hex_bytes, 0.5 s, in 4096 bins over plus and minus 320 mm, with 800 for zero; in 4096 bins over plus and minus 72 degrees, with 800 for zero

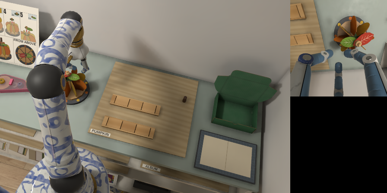R -208 949 732, -1 100 0, -65 0 76, 29, tips 0 -23 147, 19 11 146, -19 11 146. Base. Camera 1145, 6 85 53, 100 -7 0

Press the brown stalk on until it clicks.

5955B78CF7F580A88ACBA800800800800800800800800800800800800
